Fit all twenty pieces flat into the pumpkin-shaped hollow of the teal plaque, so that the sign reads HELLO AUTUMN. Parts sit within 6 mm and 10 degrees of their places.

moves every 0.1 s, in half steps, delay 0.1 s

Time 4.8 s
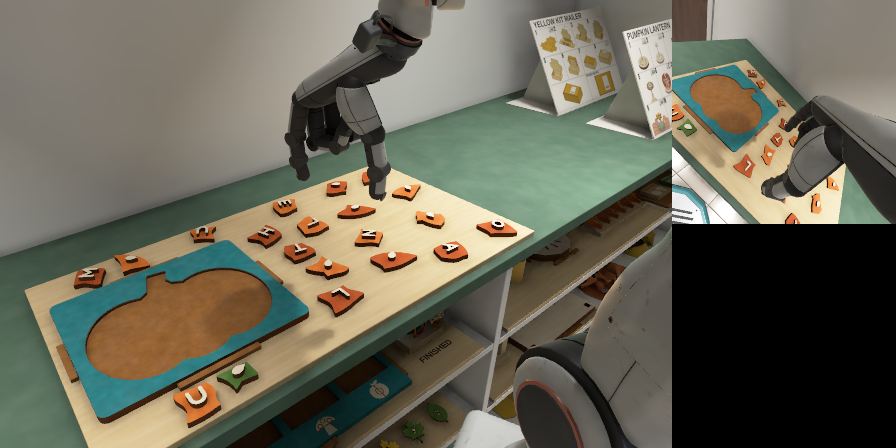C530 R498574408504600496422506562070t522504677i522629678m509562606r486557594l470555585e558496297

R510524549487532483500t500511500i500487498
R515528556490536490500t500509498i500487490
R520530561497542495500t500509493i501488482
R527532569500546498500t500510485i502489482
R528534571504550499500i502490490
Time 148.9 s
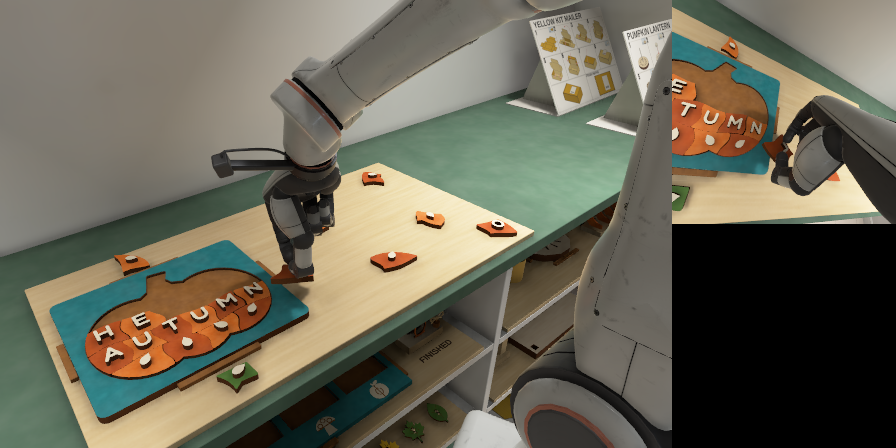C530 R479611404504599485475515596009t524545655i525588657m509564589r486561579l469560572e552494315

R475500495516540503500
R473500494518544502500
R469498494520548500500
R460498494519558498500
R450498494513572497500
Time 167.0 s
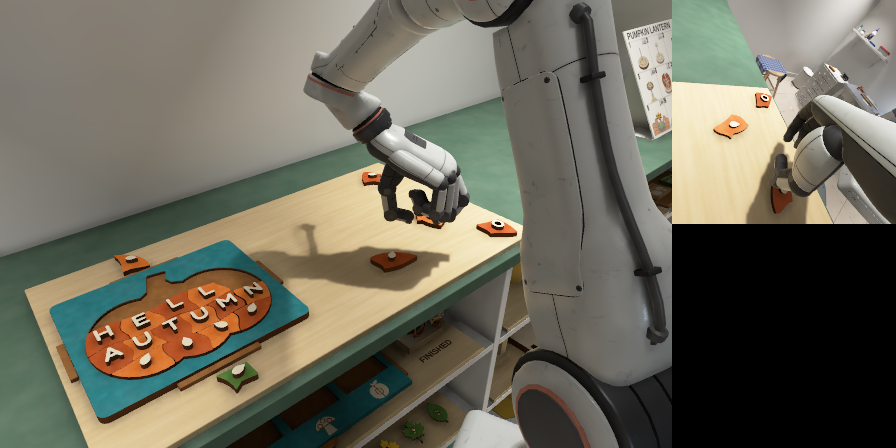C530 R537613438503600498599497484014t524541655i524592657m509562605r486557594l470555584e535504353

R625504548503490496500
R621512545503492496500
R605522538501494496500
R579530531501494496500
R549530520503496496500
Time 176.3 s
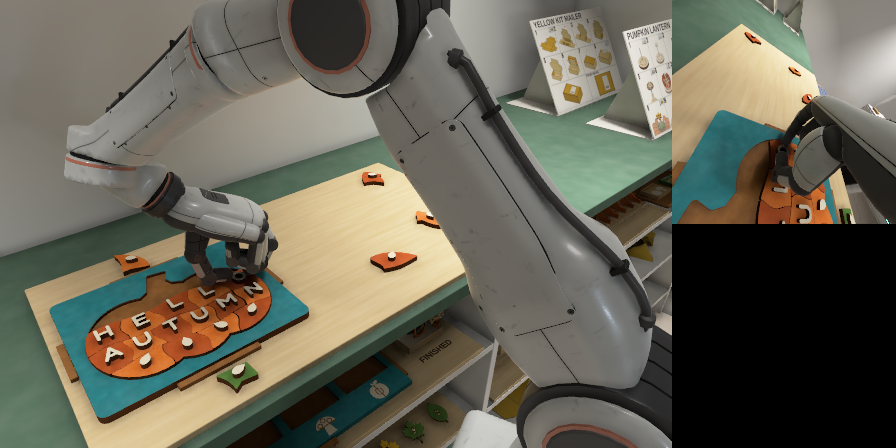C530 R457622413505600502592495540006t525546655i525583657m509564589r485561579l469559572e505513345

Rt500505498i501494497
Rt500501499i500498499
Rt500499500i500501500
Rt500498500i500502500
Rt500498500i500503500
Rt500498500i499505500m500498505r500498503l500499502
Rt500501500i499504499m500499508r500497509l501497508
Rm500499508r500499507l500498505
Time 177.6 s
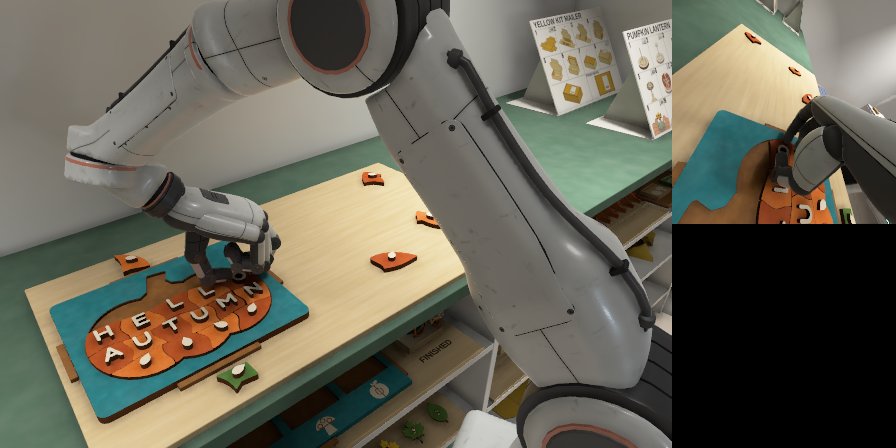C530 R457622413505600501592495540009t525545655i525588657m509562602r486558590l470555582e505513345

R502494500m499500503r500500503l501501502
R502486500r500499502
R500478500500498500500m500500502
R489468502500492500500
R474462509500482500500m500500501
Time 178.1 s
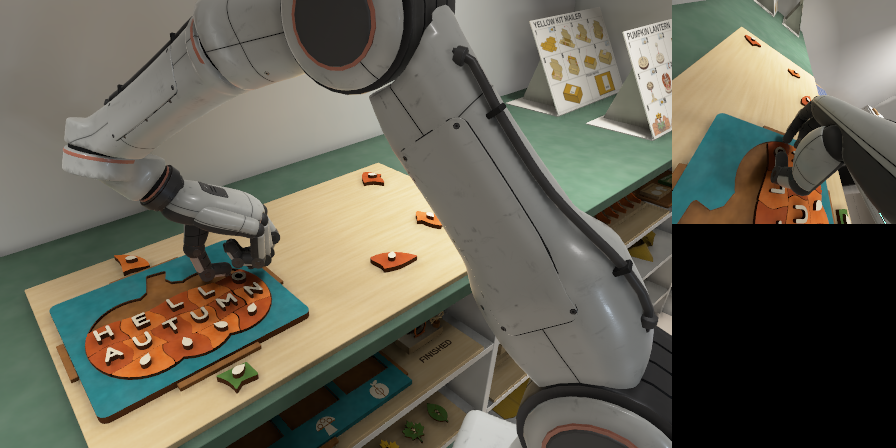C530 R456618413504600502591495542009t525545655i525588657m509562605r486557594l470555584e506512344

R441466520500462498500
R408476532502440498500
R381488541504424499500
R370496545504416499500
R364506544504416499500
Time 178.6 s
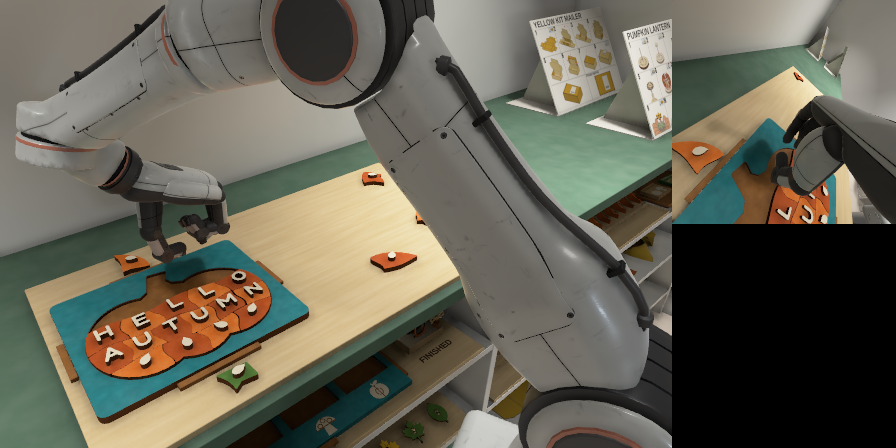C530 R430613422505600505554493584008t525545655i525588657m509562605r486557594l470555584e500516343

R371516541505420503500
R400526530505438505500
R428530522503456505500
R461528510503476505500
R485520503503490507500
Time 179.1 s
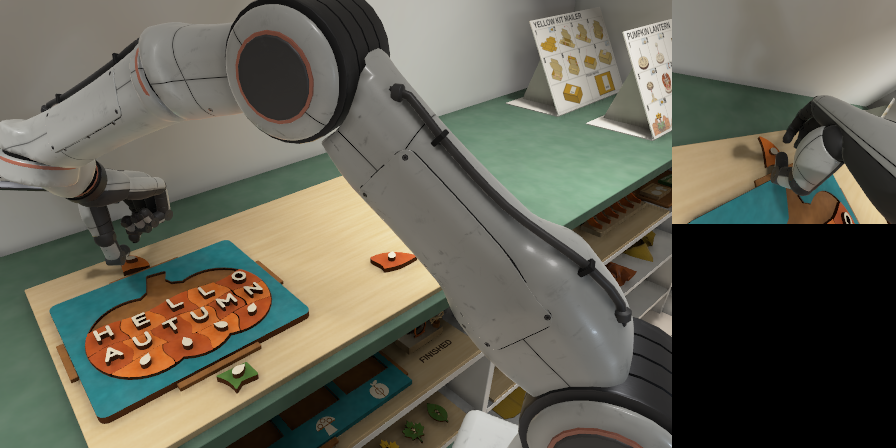C530 R406619430503600509507491599008t525545655i525588657m509562605r486557594l470555584e494523346

hold
R502500500
hold
hold
hold
hold
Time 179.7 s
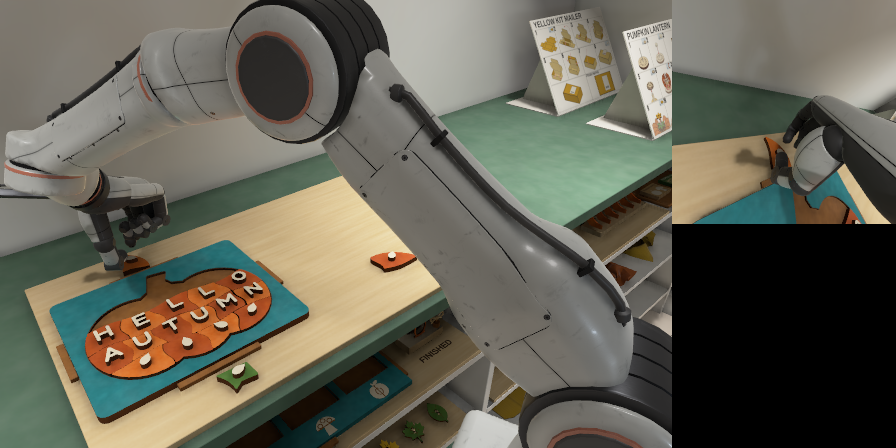C530 R405621430500600510506490599008t525545655i525588657m509562605r486557594l470555584e495522346

hold
R502508500498500500500
R504514501
R504516501
R502510498500498502500
hold
R502498500500500500500
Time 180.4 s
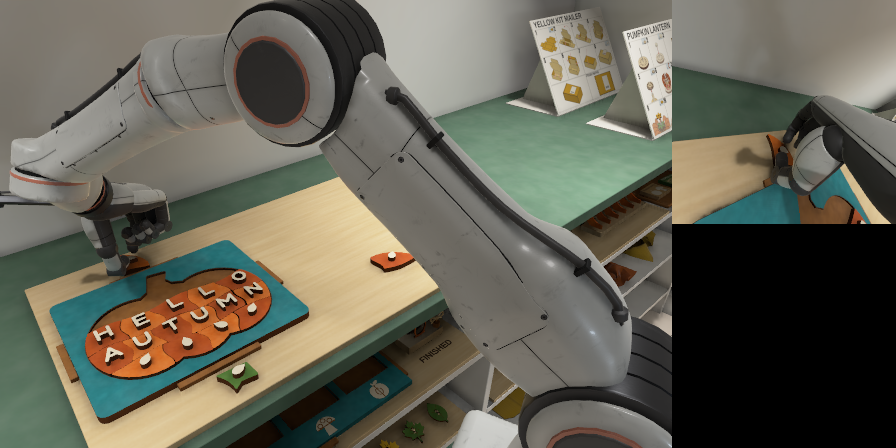C530 R406624430500600509505491600008t525545655i525588657m509562605r486557594l470555584e494523346

hold
hold
Rt500503500i500497500
Rt500505500i501495500
Ri501495500
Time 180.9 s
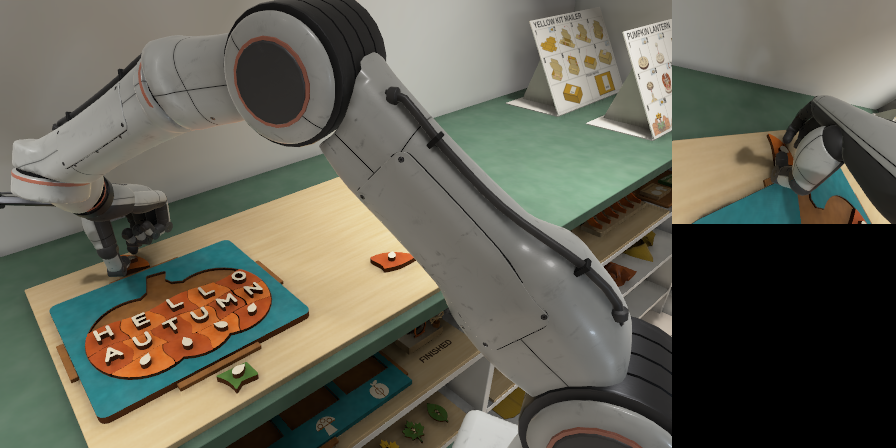C530 R406624430500600509505491599006t525547655i525587657m509562605r486557594l470555584e494523346

Rt500503500i501495500
Rt500503500i500495500
Ri500495500
Rt500503500i501494500
Rt500500499i500499499
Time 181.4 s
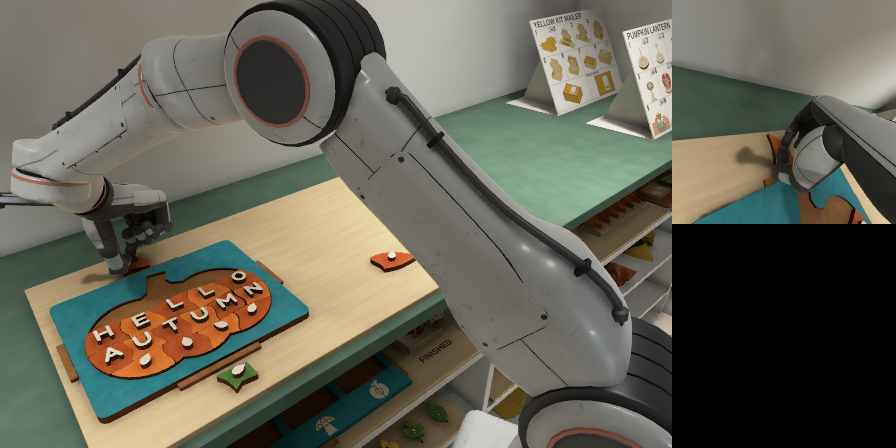C530 R406624430500600509505491599000t525552655i526580658m509562605r486557594l470555584e494523346

Rt500502498i500497497m500500499r500500499l500500499
Rt500503497i500497497m500500496r500501496l500500497
R502496500t501504498i501496498m500499495r500500496l501500496
R502486500t500504499i500497499m500500495r500500496l501501496
R502472498t500503499m500500495r500500496l501501496
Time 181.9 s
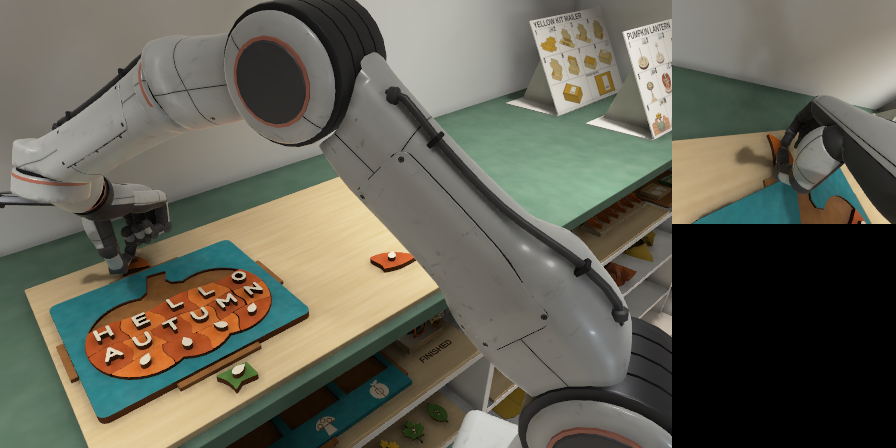C530 R406623430500600509505491600000t525551654i526579657m509561600r486557589l470556580e494523346

R503456495500494500500m500500496r500501496l500501497
R504448489500486500500m500501497l500501498
R507450477500468500500m500501498r500502498
R508462463496450499500
R508478459488444498500t501504498i501496498m500500498r500501498l500500499
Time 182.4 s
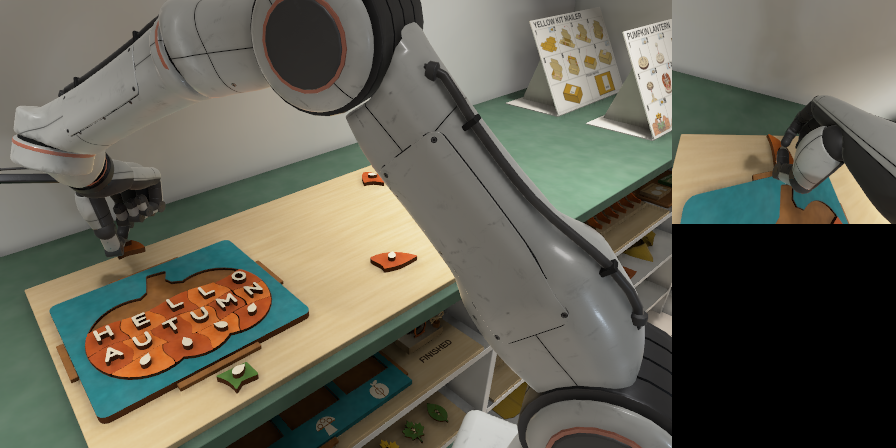C530 R406612425499600508482492598000t525551654i526579657m509563595r486559585l470557577e504513342

R508492463481448494500m500500497r499501497l500501498
R506498471477454493500t501505498i501495498m500501496r499501497l500501497
R503498474477458491500i501495497m500501497r500501497
R503498468481456492500t500506498i501494497m500501498r500502498l500501498
R504500460485452493500m500500498r500501498
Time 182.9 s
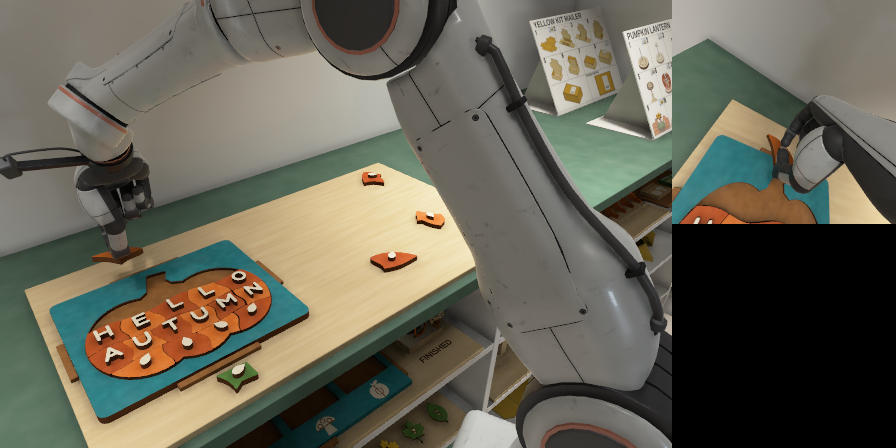C530 R408611416507599492441511580000t525551655i526579657m509564591r486560581l469559574e510510343

R506498452493446496500
R509498449496442499500m500500499l501500499
R511500447501444506500
R512500451503448513500
R515500458504458519500
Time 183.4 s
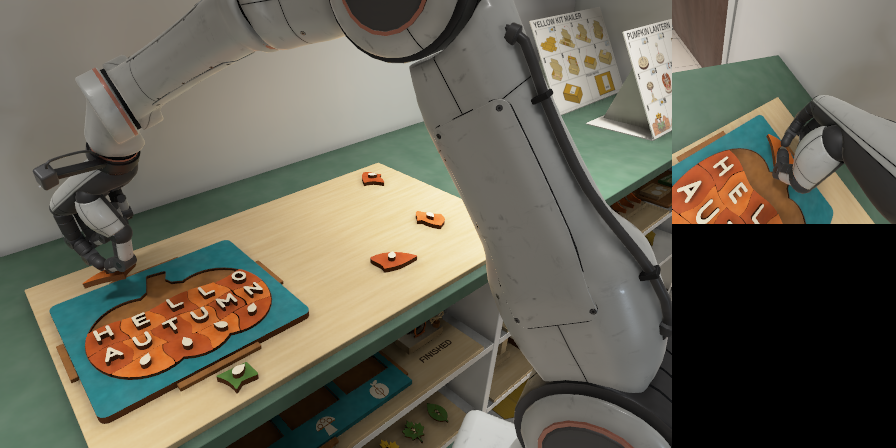C530 R410611403509600497409509541000t525551655i526579657m509564589r486561580l469559572e516506340

R515500466505466524500
R514506470504470521500
R512512474502472519500
R509520477499476514500
R508524483498482508500
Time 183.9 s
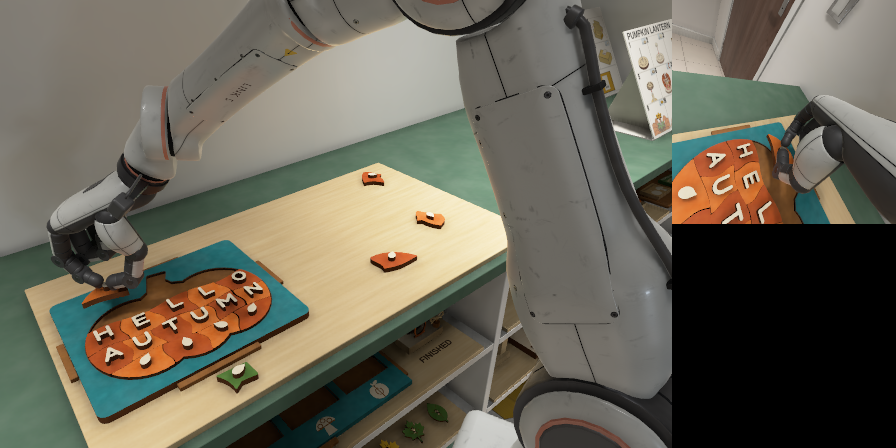C530 R412613395492600502401492514000t525551655i526579657m509564589r486560580l469559572e523502338

R504520489497488504500
R503516495
Rt501504498i501496498r500501499
R502502498t500503499i500498499m500500501r500500501l501500501
R502498498m500499503r500499503l501499502
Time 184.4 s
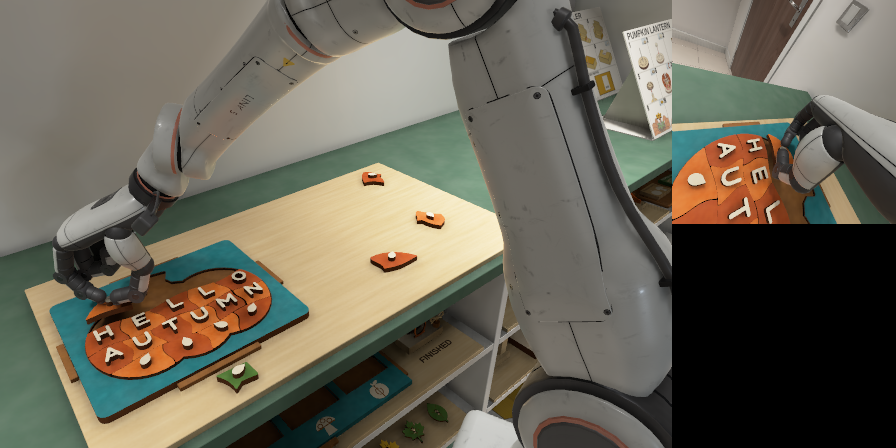C530 R412617394490600501401490509000t525551655i526579657m509564589r486561579l469559572e522503340

Rm500499504l501499503
Rm500499504r500499503
hold
hold
Rm500500501l500499501
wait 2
R502500498
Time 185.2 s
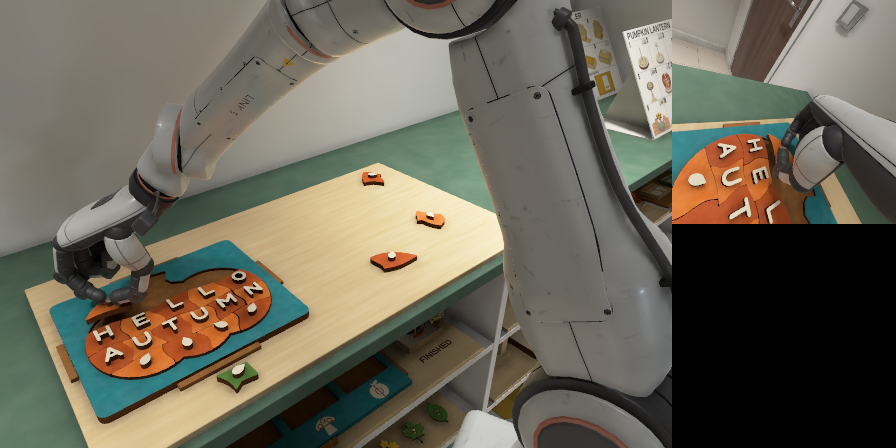C530 R412617394490600501401490509000t524552655i526579657m509562594r486559584l469557576e521503340

R502504498498498498500
R503508496499498496500
R502508498
R500508498
R500510498
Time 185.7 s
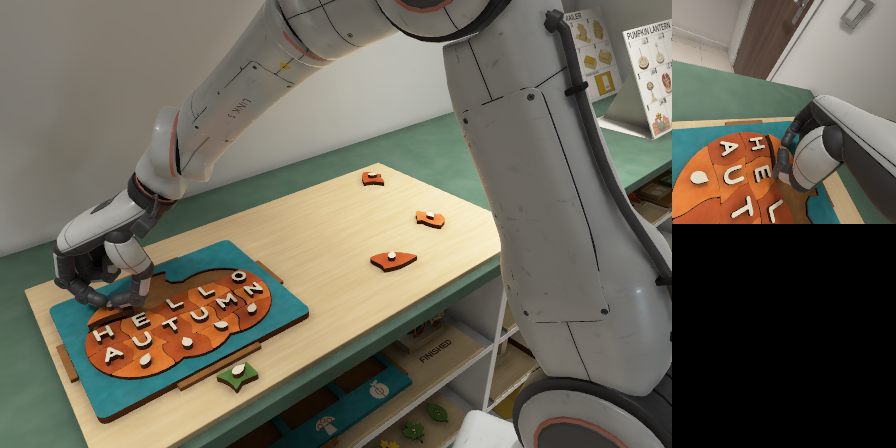C530 R412619394492600500401492508000t524552655i526579657m509562594r486559584l469557576e520504340

R500510498
R500506498500498500500
R500504498
R500502498500498500500
R500502498
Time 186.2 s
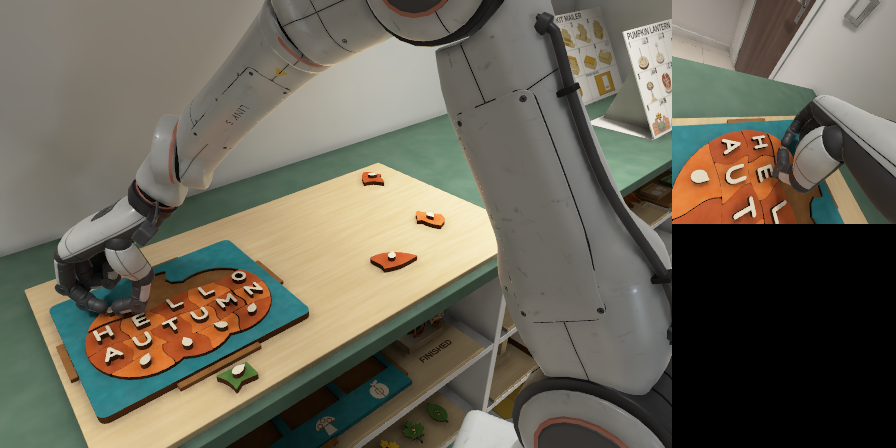C530 R412621393493600500401493507000t524552655i526579657m509562594r486559584l469557576e519504341

hold
hold
hold
Rt500501499i500499499
Rt500499500i500501500
R502496500
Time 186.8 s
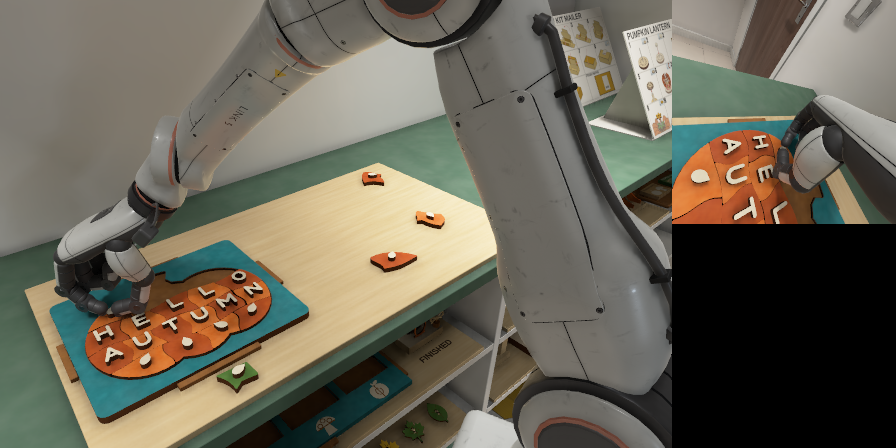C530 R412622393493600500401493507000t524552655i526580657m509562594r486559584l469557576e519505342

Rt500498500i500502500
Rt500498500i499504500m500500503r500499503l500500502
Rm500501505
Ri500502500m500501505l500500502
Rm499501505r500500503l500500502
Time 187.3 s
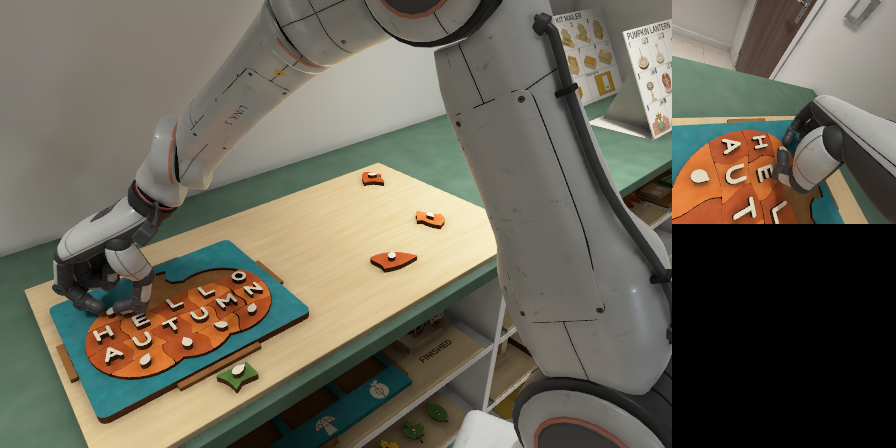C530 R412621393493600500401493507003t524550655i525584657m509563599r486558587l469557578e519505342

Rl500500502
Rm500500503r500500503l501500502
Rr500500503l501500502
Rm500499502r499500503l500500502
Rt500499500i500501500m500499502r499500503l500500502
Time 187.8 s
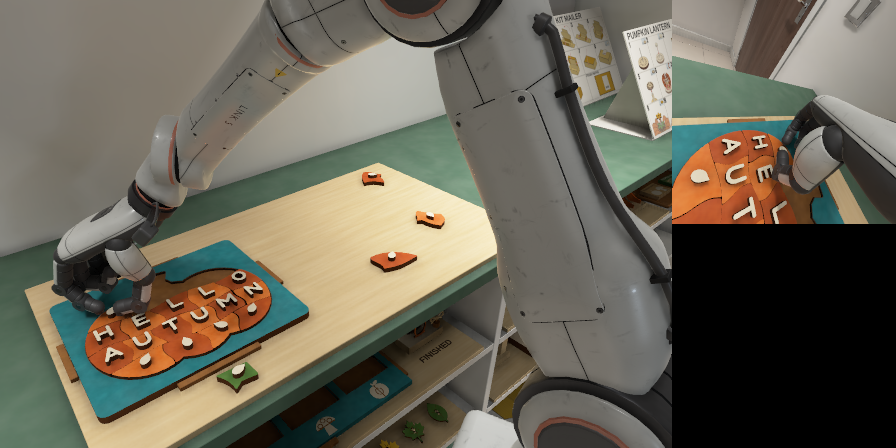C530 R412621393493600500401493507003t524549655i526584657m509563603r486558591l469557581e519505341

R500492498t500498500r500499502l500499502
R502484500l501499501
R505472505500502500500t500499500l501499501
R512464513500504500500l501499501
R528466532499512494500
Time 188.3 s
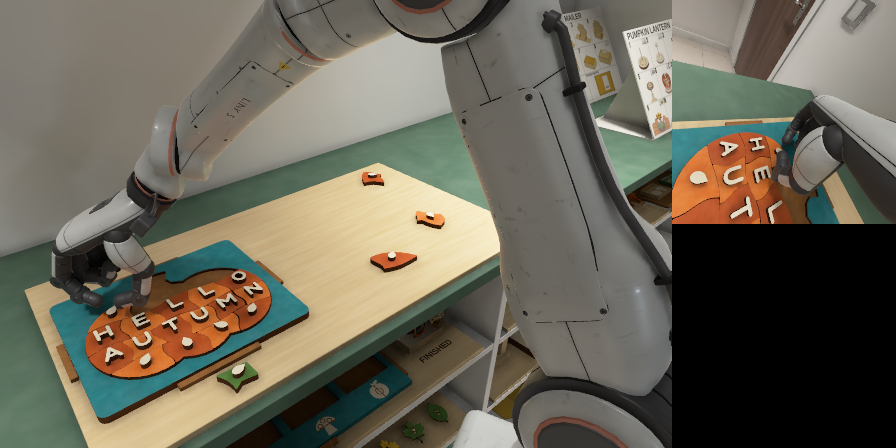C530 R412617394492600500401493508005t524548655i526585657m509562605r486557594l470556584e520504341

R546474556497522485500
R560482578496530479500
R567492591493534472500
R576498599493538474500
R581500602495540483500
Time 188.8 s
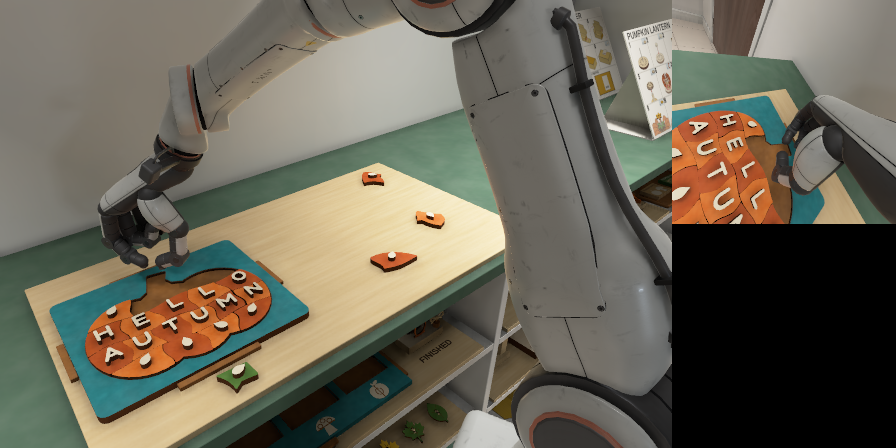C530 R427612412509599495406510532005t524547655i526585657m509562605r486557594l470555584e523503343

R585500601500540492500
R586500599501538494500
R588500600503538496500
R590500600502538498500
R590500598502538498500
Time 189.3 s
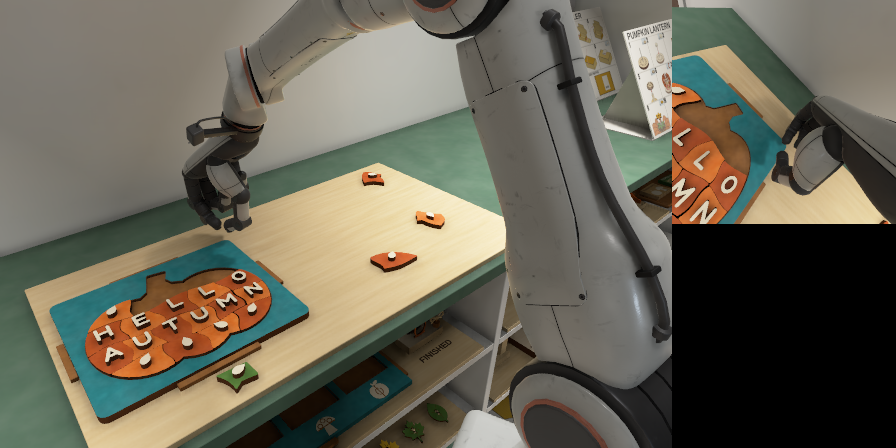C530 R452613442510599488427516566005t524547655i526585657m509562605r486557594l470555584e527506352

R590500598502540498500
R588500598502540498500
R590500598503538496500
R590498596503538496500
R590498596504538499500
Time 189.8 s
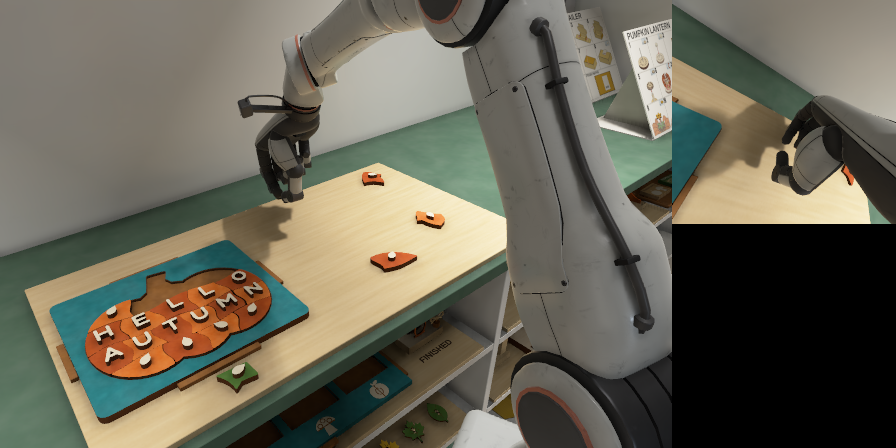C530 R476613469506599485456516588005t524547655i526585657m509562605r486557594l470555584e531510362

R591500594504538499500
R591500594504540499500
R591500594509540498500
R592500590515538499500
R584504579525534499500
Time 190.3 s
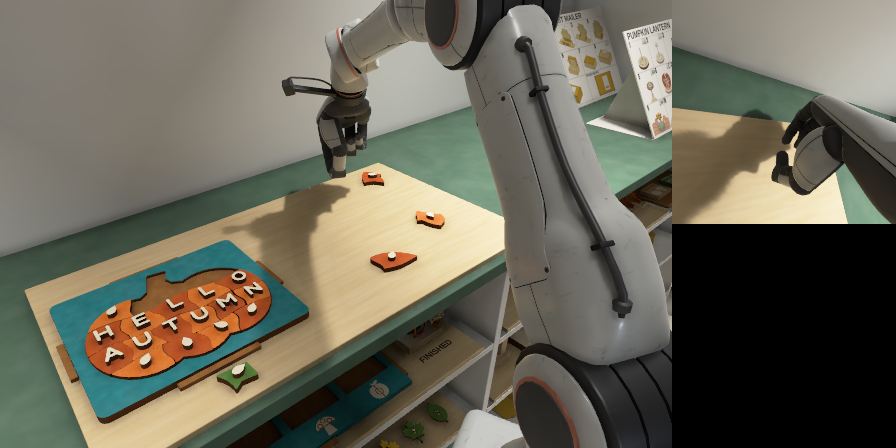C530 R500613495500599488490512599005t524547655i526585657m509562605r486557594l470555584e536518374

R576510569533532499500
R562518558531528498500
R551528549521522496500
R536532534511516496500
R517526516507508497500
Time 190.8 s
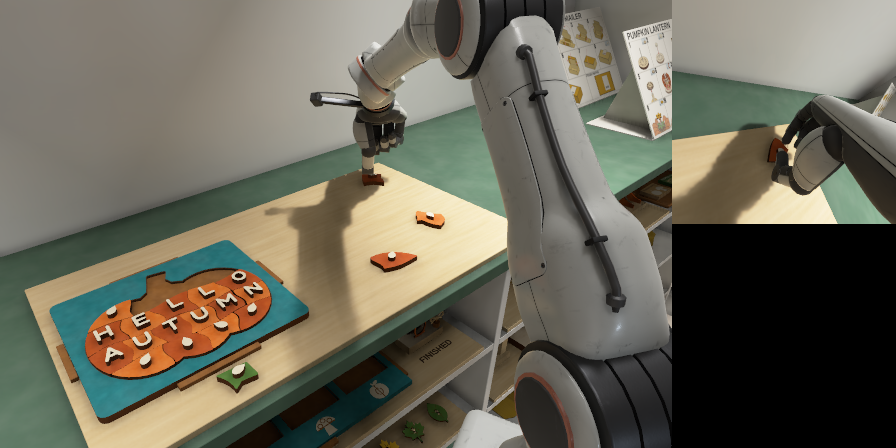C530 R515618511501600507513493599005t524547655i526585657m509562605r486557594l470555584e538520377

R505516503504504499500
R500508498
hold
hold
hold
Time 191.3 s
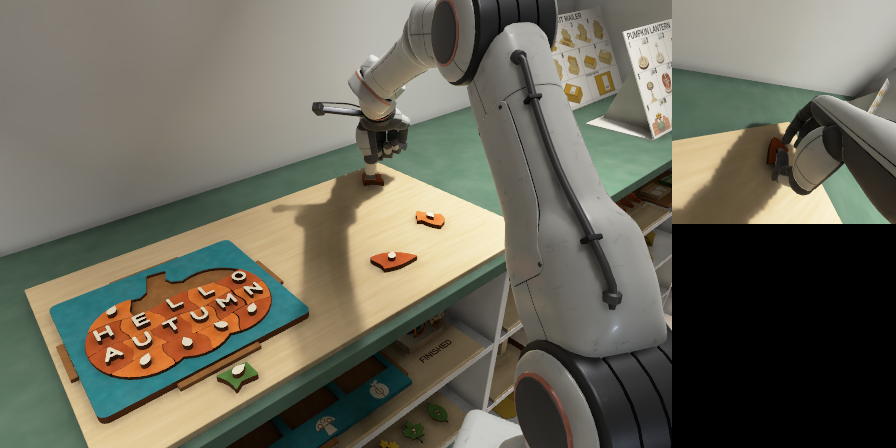C530 R517621512501600509515491598005t524547655i526585657m509562605r486557594l470555584e538522379

hold
hold
hold
R501496496
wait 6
R500502498
R502508500500498502500
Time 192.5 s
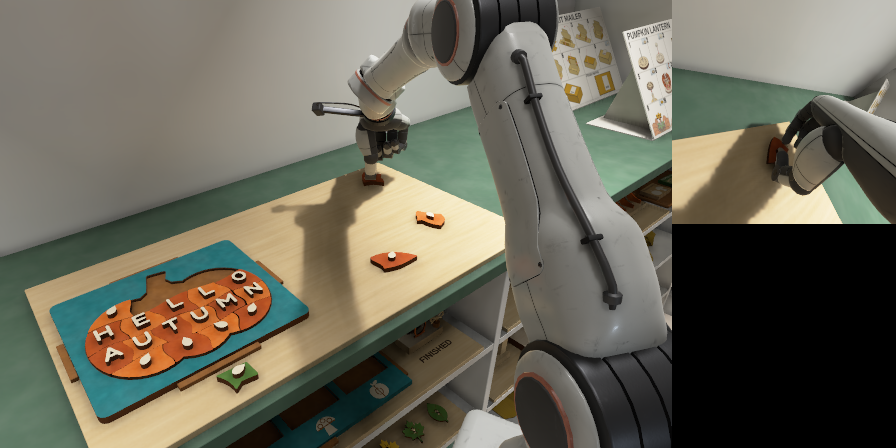C530 R516621512501600509515491598005t524547655i526585657m509562605r486557594l470555584e538522378

R502510500
R502506498
hold
hold
hold
Rt500505500i500494500
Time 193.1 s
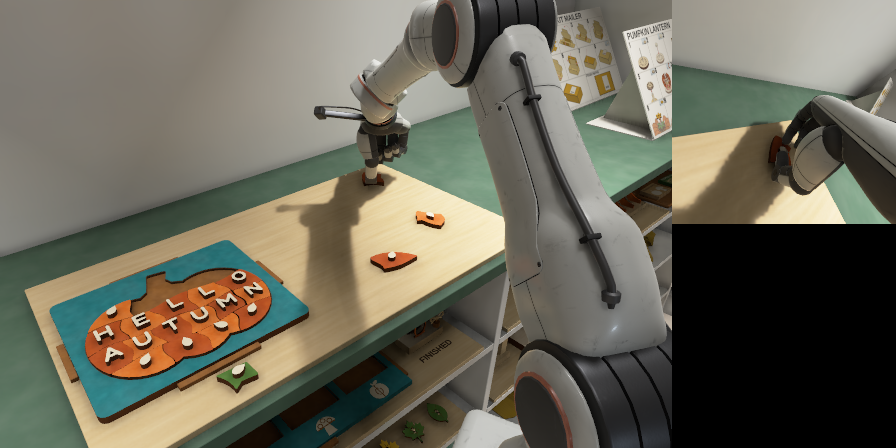C530 R517623512500600509515491599005t524547655i526585657m509562605r486557594l470555584e538523379

hold
Rt500505500i500494499
Rt500503500i501494499
Rt500499500i500497500
Rt500501498i500497498
Rt501504497i501496497m500500496r500501496l500501497
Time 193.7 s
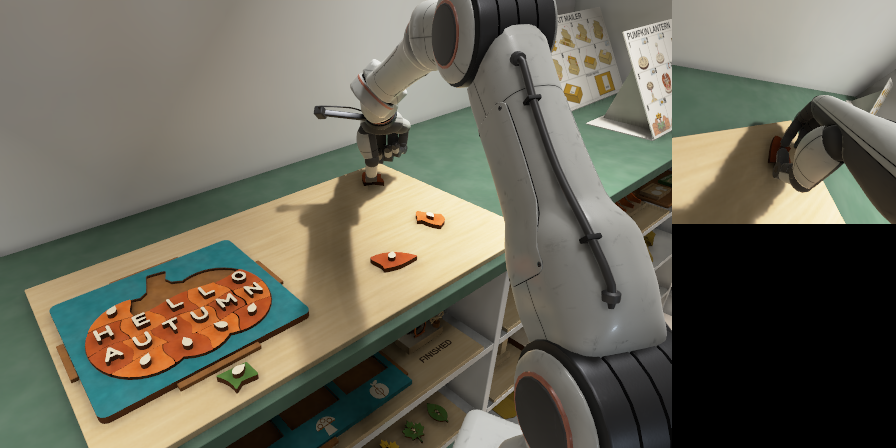C530 R517623512500600509515491599000t524552655i526579658m509562605r486557594l470555584e538523379

Rt501506497i501495497r500500496l501501496
R500492498i501495497m500500495r500500496l501501496
R500480498t501507497i501494497m500500495r500500496l501501496
R497462493r500500496
R492450488500496500500m500500496r500501496l500501497
